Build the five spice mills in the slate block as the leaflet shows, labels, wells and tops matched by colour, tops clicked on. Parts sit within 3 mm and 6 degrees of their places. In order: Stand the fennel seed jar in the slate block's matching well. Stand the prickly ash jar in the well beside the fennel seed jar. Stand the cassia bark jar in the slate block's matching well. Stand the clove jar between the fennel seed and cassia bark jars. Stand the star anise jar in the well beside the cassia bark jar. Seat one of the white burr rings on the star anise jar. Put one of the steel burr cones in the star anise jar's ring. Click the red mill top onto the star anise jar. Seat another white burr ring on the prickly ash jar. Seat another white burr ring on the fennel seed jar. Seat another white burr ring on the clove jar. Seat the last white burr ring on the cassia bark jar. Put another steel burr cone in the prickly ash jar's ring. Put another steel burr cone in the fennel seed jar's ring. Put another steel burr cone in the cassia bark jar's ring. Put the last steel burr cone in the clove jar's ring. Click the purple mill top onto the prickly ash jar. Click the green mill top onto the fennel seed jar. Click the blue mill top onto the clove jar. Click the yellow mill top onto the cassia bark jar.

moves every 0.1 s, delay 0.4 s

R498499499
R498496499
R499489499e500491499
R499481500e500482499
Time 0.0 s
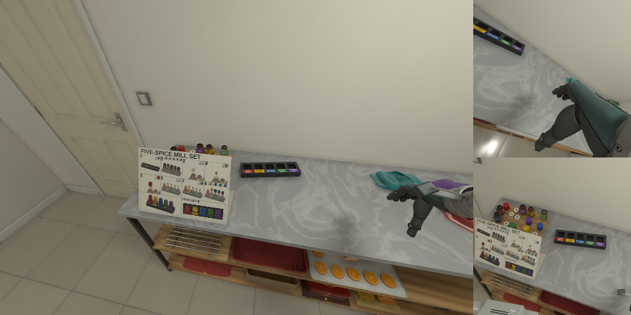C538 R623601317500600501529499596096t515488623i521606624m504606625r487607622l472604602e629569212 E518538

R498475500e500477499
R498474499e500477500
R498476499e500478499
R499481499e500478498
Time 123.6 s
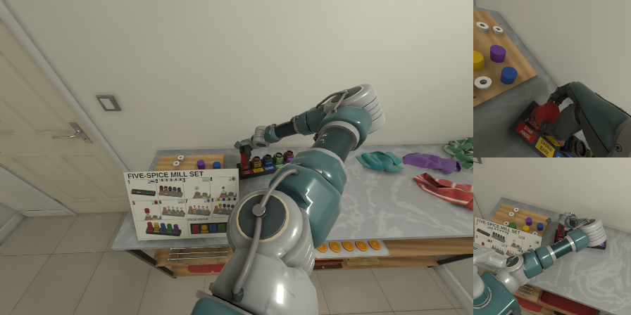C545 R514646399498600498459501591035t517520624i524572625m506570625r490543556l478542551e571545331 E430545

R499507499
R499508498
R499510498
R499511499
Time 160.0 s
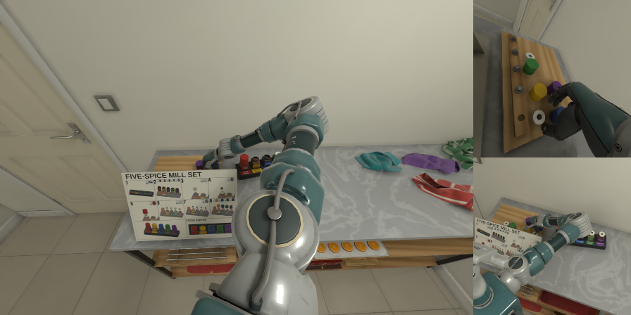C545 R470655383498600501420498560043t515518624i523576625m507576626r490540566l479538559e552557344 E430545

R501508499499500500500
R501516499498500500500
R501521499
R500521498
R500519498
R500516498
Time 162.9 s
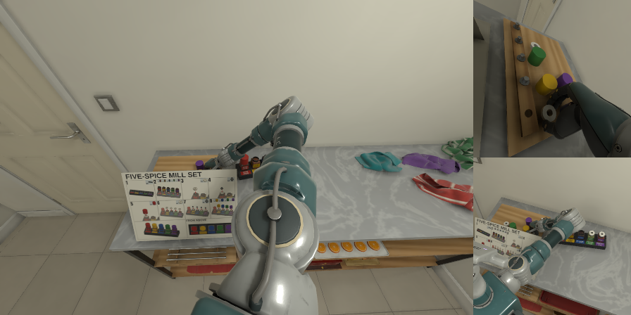C545 R471668383499600499420499559029t515524624i524569625m506568625r490540564l479539557e542559348 E430545

R501486499
R501476499r500500497l500501498
R503468500
R506465503499501500500
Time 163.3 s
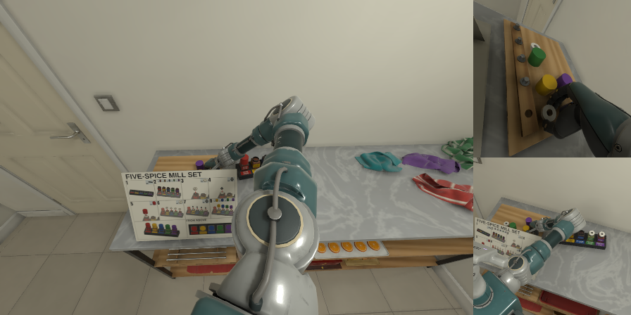C545 R471667383499600499420499560029t515524624i524568625m506568625r491540560l479539555e543559347 E430545

R512470510498506499500r499501499l500501498
R518476518497512498500
R524478526496516497500
R529478530495517496500t500511498r500502499
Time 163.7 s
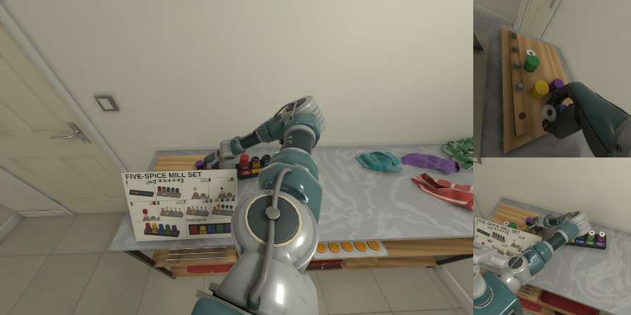C545 R472655385498600499420499560029t515524624i524568625m506568625r491540558l479540553e552556344 E430545

R533478530495518496500
R535479528496518496500
R539482524496518496500e503489497
R543486519496516496500
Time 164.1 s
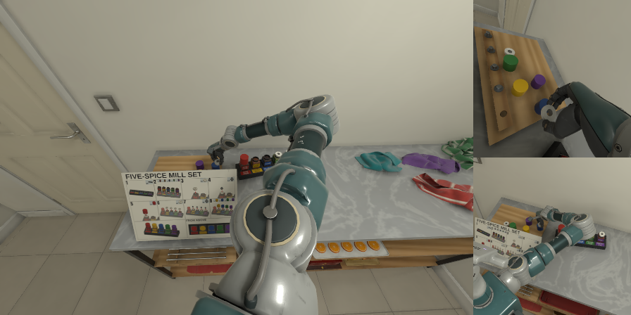C545 R482645395502600493435506576029t515524624i524568625m506568625r490541557l478541551e558554341 E430545

R549489512498510497500
R553491507
R557495501
R557498496
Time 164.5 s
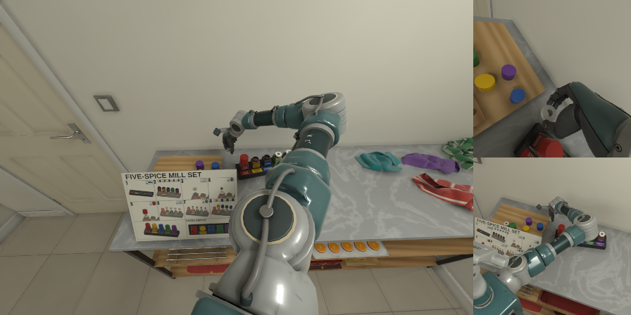C545 R501637407505599485458515590029t515524624i524568625m506567625r490542556l478541551e561551339 E430545

R556500494e523503480
R554502493
R548508493
R539515494
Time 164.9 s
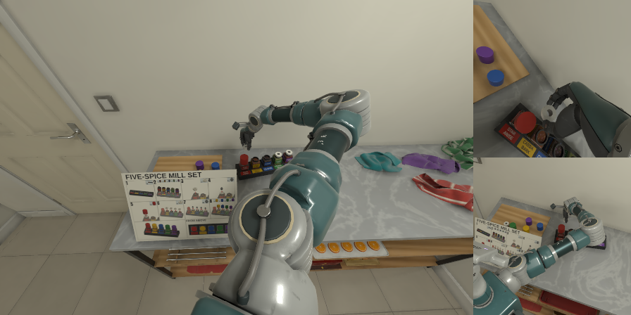C545 R525635408505599486460515590029t515524624i524568625m506567625r490542556l478541551e571547332 E430545

R522520497
R507520499
R498512499
R498504499500500500500
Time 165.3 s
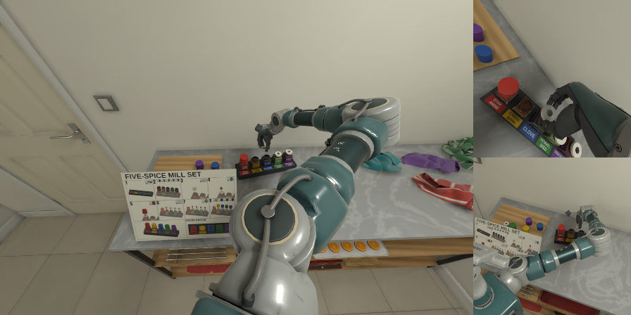C544 R543639407505599486460515590029t515524624i524568625m506567625r490542556l478541551e579549324 E430545

hold
hold
hold
hold
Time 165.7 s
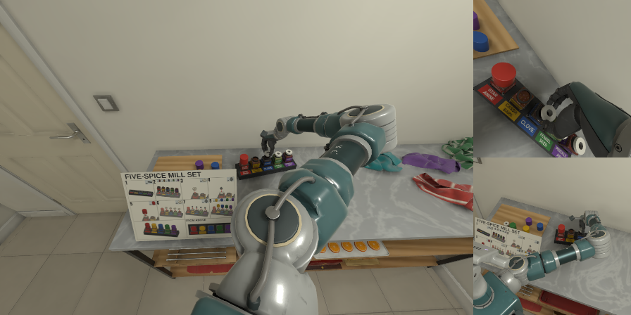C545 R545644407505599486460515590029t515524624i524568625m506567625r490542556l478541551e579552324 E430545

R498499498
hold
R498500498
hold
hold
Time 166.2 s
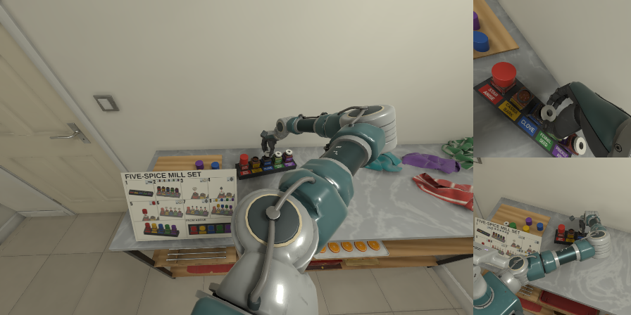C545 R545644407505599486460515590029t515524624i524568625m506567625r490542556l478541551e578552325 E430545

hold
R499501499
R499504500
R499506500
R498506499t502512498m500495499r500501499l500501500
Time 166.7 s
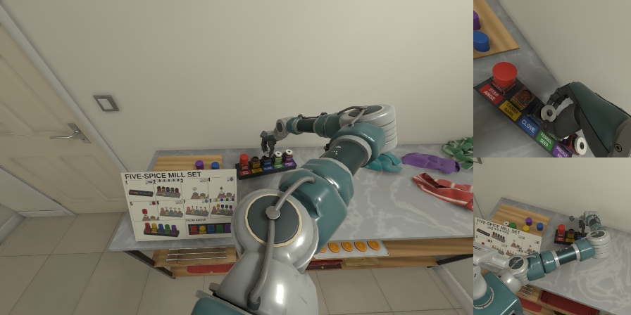C545 R545645407505599486460515590029t515524624i524568625m506567625r490542556l478541551e578552325 E430545

R498505498
R498503499
R499501500
R498500501
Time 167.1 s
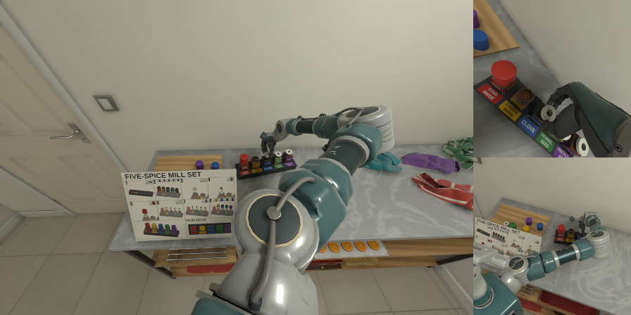C545 R545647407505599486460515590029t515524624i524568625m506568626r490543556l478542551e578553325 E430545

R498500501
R498500501501500501500
R498501499503500501500
R499502497506500502500
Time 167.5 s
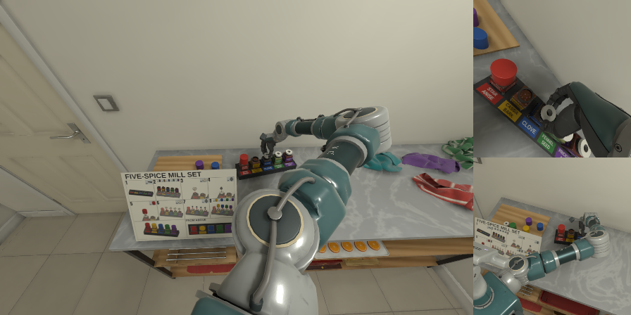C545 R544648408505599486460515590029t516524625i524568625m506568626r490543556l478542551e577554326 E430545

R500502496508500503500
R501502495508500504500
R500503495507500503500
R500503496506500503500
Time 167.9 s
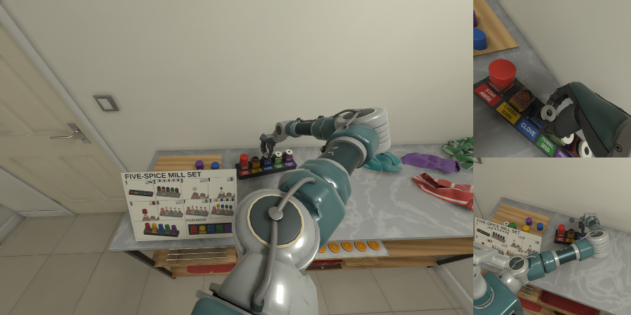C545 R544649408503600492459509591029t516524625i524568625m506568626r490543556l478542551e578554325 E430545

R500502497504500502500
R499502497
Rt500511497i499493498m500494498
hold
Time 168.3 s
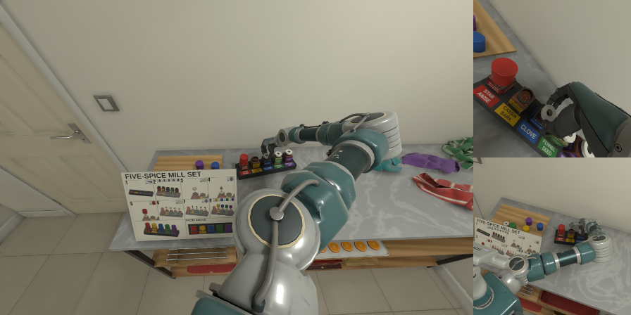C544 R545650407497600502459497591029t516524625i524568625m506568626r490543556l478542551e581555322 E430545

Rt500508498i499495499m500496499
R499501498t500503500i500499500m500499500
Rt500500501i500501500m500501500
R499500498t500499500i500501500m500501500
R498498498t500498500i500502500m500502500
R498488498t500498500i500502500m500502500
R497477498t500495500i500505500m500507500r500499501l500499501
R490470497500500499500t500495500i500506500m500507500r500499502
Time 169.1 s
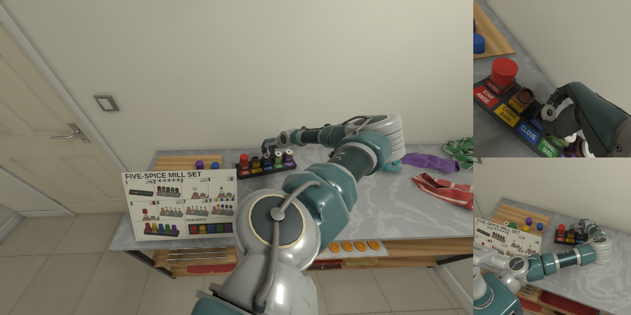C544 R545650407497600502459497591032t515523625i524570625m506569626r490543556l478542551e582556321 E430545

R480469495r500498506l500499504
R464480494500498499500m500502499r500499504l501497505
R451492492500496500500r500499506l501498505e484488517
R444499491499495500500r500499505l501499504e484499518
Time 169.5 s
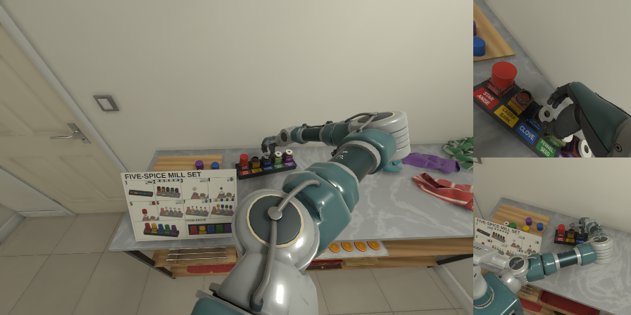C545 R544644407497600502459497591040t515519625i524574625m507574626r490543556l478542551e582550319 E430545

R444500490500496500500e486508517
R445500489500497500500l500500502e486513517
R445501489500497500500r500500501e484514518
R446503490500497499500e479514521
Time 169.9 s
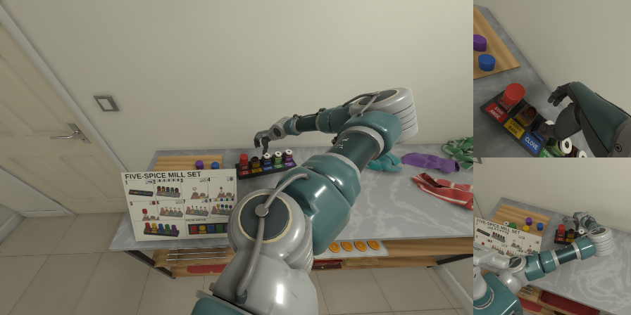C544 R528637404498600502455497589045t515516625i524577625m507577625r490541563l479539557e577543325 E430545

R446504490500497499500e476514522
R446505490500496500500e475513521
R446507490500496500500
R447508490500497500500
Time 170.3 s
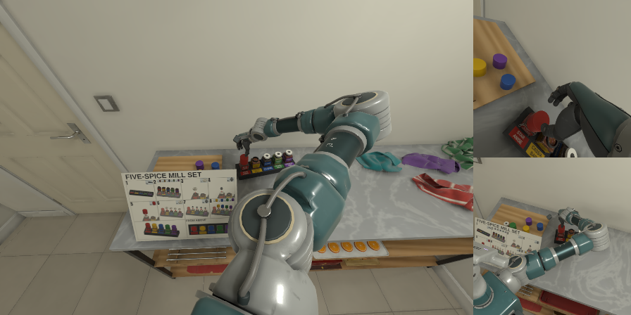C544 R502638399498600501450498587046t515516625i524577625m507577625r490540566l478539559e571548332 E430545

R447508490500497500500
R447509490500497500500
R447509490500497500500
R448510490500497500500
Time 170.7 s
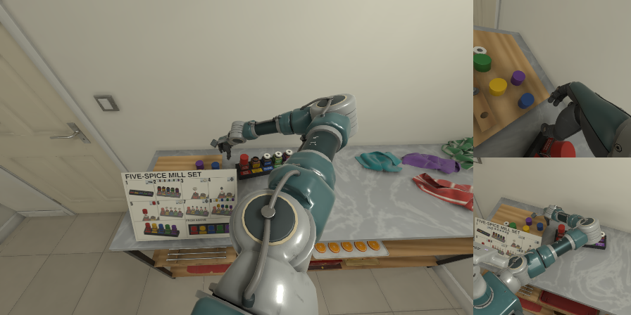C545 R482640395499600500446499584046t515516625i524577625m507577625r490540566l478539559e559553340 E430545

R448510490500497500500
R448510490500497500500
R448510490500497500500
R448510490500497500500e450508506
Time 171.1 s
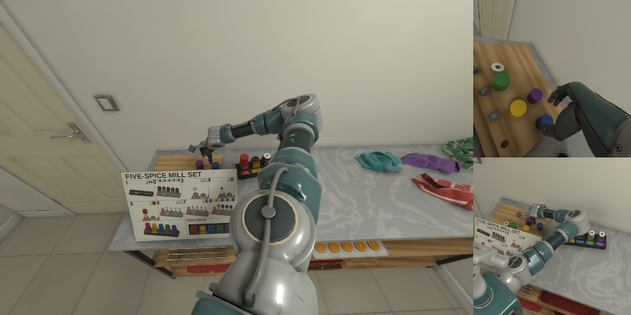C545 R457645391499600500442500582046t515516625i524577625m507577625r490540566l478539559e542557348 E430545

R449510490
R452508491501497500500
R459510491500497500500
R470510493
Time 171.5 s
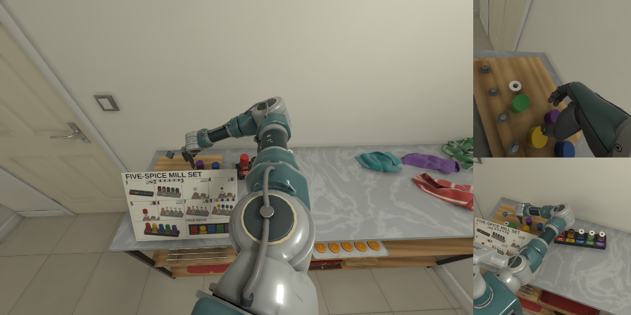C545 R437649387500600499439501579046t515516625i524577625m507577625r490540566l478539559e522562351 E430545

R482510495
R493507497
hold
hold
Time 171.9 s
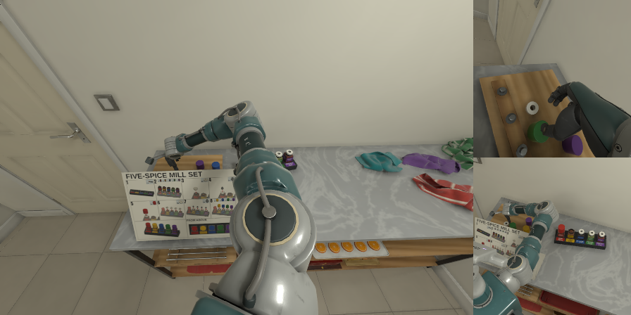C545 R418653384500600499436501577046t515516625i524577625m507577625r490540566l478539559e505565350 E430545

hold
hold
hold
hold
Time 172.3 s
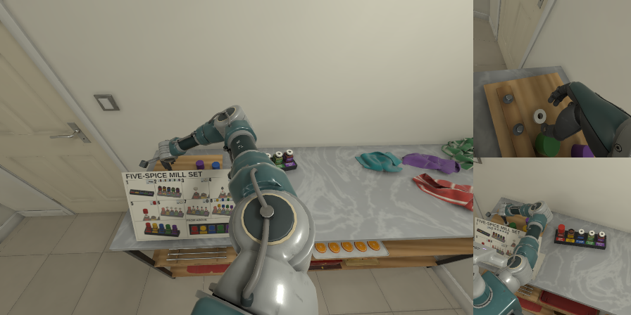C545 R415656383500600499436501577046t515516625i524577625m507577625r490540566l478539559e502567350 E430545

R502498499
hold
R501499498
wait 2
R500506498501500500500
R499514498
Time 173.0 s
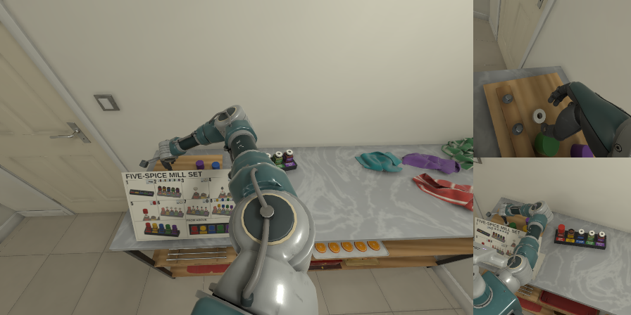C545 R415656383500600499436501577046t515516625i524577625m507577625r490540566l478539559e502567350 E430545

R499520498
R500520498
R501518498
R501514498
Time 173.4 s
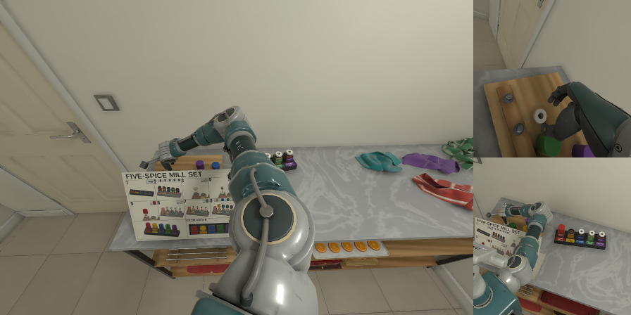C545 R414659383500600500436500577046t515516625i524577625m507577625r490540566l478539559e501568349 E430545

R501508498e494502497
hold
R501499499
hold
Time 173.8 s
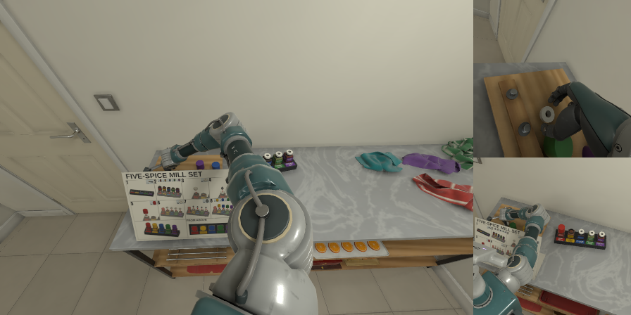C545 R414667383500600500436500577046t515516625i524577625m507577625r490540566l478539559e498572348 E430545

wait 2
R501499499t500505500i500495500m500495500
R502499499
Rt500505500i500495500m500495500
Rt500505500i500495500m500495500
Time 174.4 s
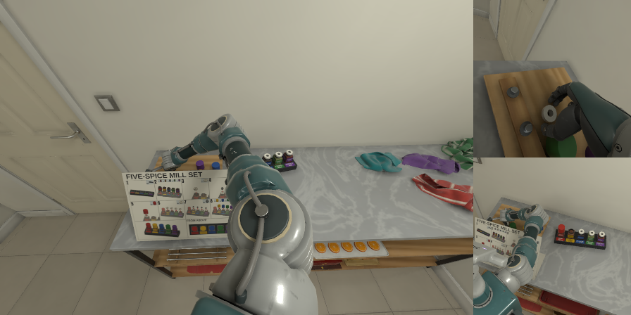C545 R414668383500600500436500577046t515516625i524577625m507577625r490540566l478539559e497573348 E430545

Rt500505500i500495500m500495500
Rt500505500i500494500m500495500
Rt500502500i500498500m499500500
Rt500506498i499497499m500499499r500500499
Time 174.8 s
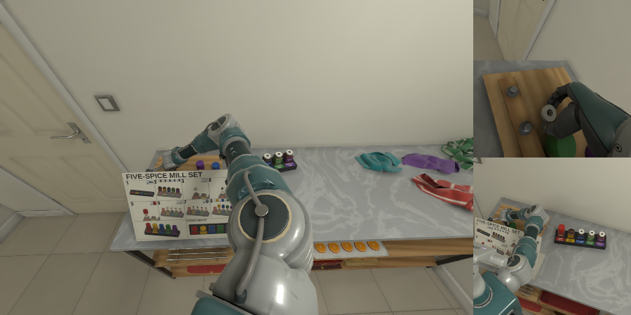C545 R414668383500600500436500577032t515523625i524570626m506570625r490540566l478539559e497573348 E430545

R501499498t501511497i499496498m500497498r500500497l501501498
R501498498t501513497i499494498m500495498
R501497499r500500497l501500497
R501496499i499493499r500500497l500500498
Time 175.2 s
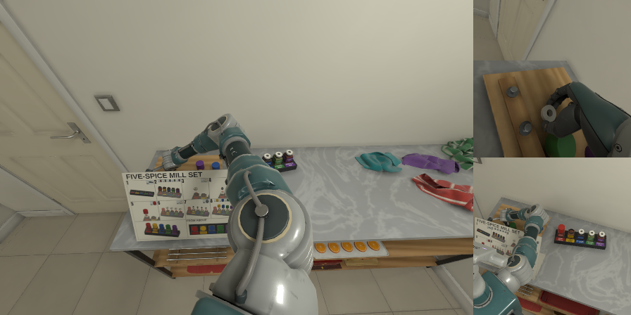C545 R414668383500600500436500577030t515524625i524569626m506569625r490540565l479539559e497573348 E430545

R501494498r500500497l500500498
R500485498r500500497l500500498
R501475499
R505468499r500501497l500501498
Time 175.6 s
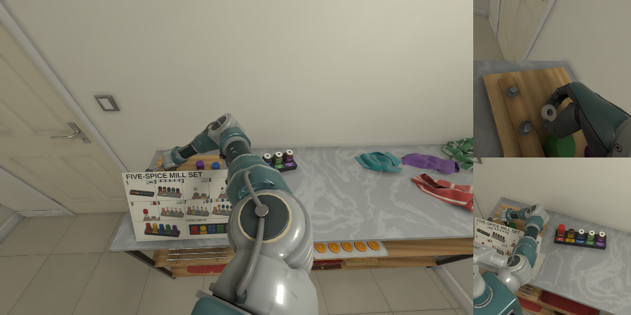C545 R415668383500600500436500577029t515525624i524569625m506568625r490540562l479539556e498572348 E430545

R511466500
R527471502499501499500l500501498
R543479505498503499500r499501499l500501498
R552484507498504499500
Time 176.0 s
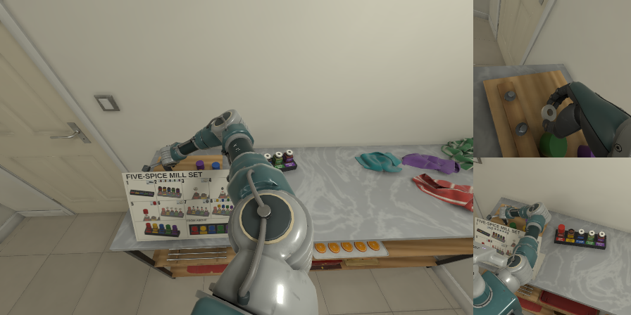C545 R415659383500600500436500577029t515525624i524569626m506568625r491540559l479540554e502568349 E430545

R554486507498504499500
R554487507498503498500r500501499
R554488507498503498500
R554488507498504499500
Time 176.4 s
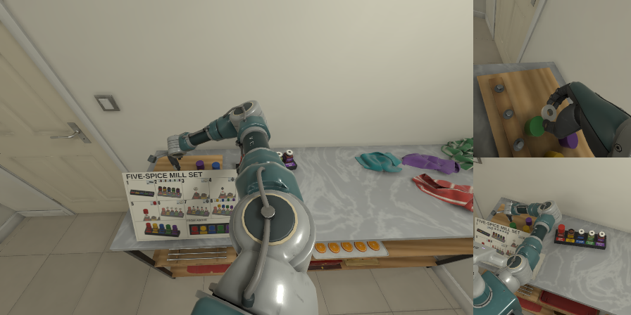C545 R434648386501600498440502580029t515525624i524569626m506568624r490542557l478541551e519562351 E430545

R555488507498504499500
R555488506498504499500e541493485
R554488507498504498500
R554489507497504498500e537496483
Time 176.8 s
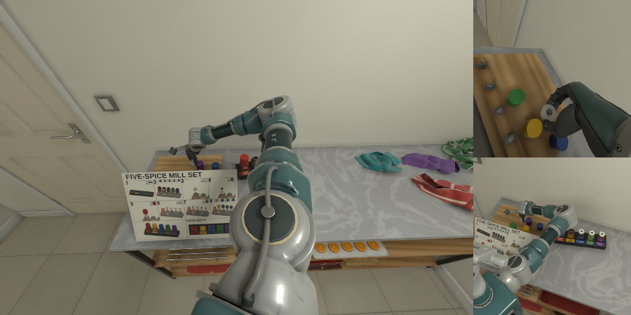C545 R457643390502600495444505583029t515525624i524569626m506568624r490542556l478541551e538558349 E430545

R554489507497504499500e535496481
R555490506498504499500e531496481
R555491507498504498500e530494479
R555494507498504499500
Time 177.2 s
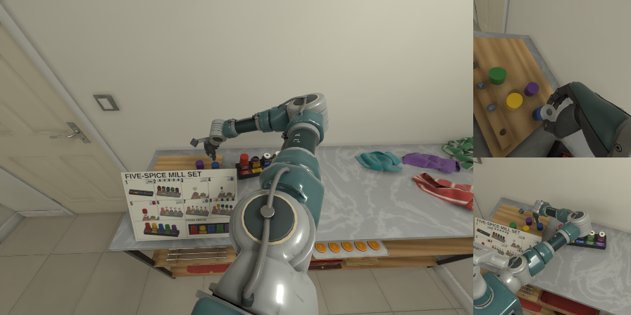C545 R477638394504600492449509585029t515525624i524569626m506568624r490542556l478541551e556554342 E430545

R554495507498503499500
R555497507498503499500
R554500507498503499500e516500485
R547508507499503499500e512504488
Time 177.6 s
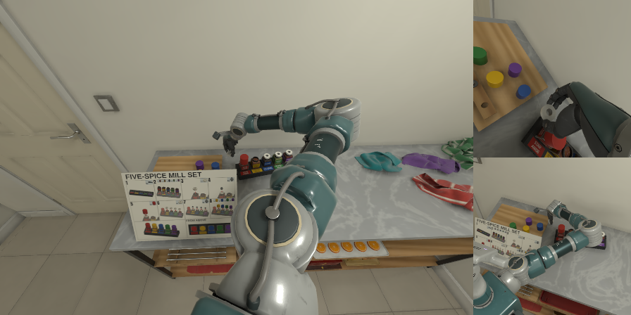C545 R503635398505599489454512588029t515525624i524569626m506568624r490542556l478541551e569552333 E430545

R537516505499503499500
R522520502
R507520500
R499513499
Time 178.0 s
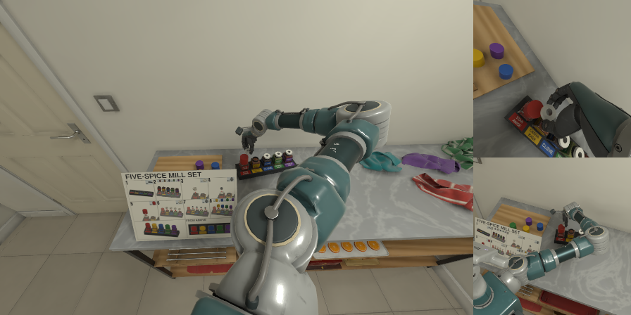C544 R525637402505599486458515590029t515525624i524569626m506568624r490542556l478541551e577551326 E430545

hold
hold
hold
hold
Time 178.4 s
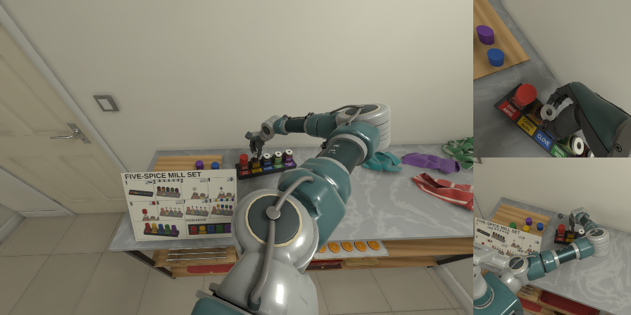C545 R529644403506599486459515590029t515525624i524569626m506568624r490542556l478541551e576552327 E430545

Ri499492498m500497500r500501499
R498500499
hold
hold
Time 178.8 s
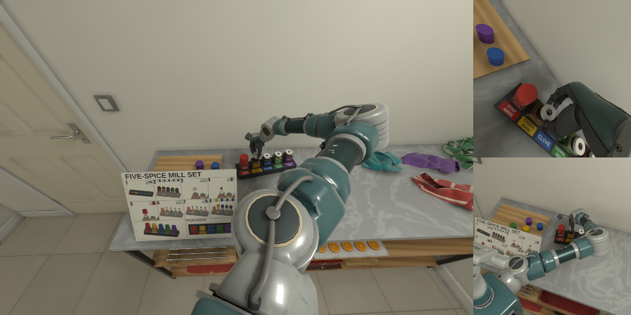C544 R529644403506599486459515590029t515525624i524569626m506568624r490542556l478541551e576552327 E430545

hold
R499502498
R500505498500500501500
R500506499
R499505499
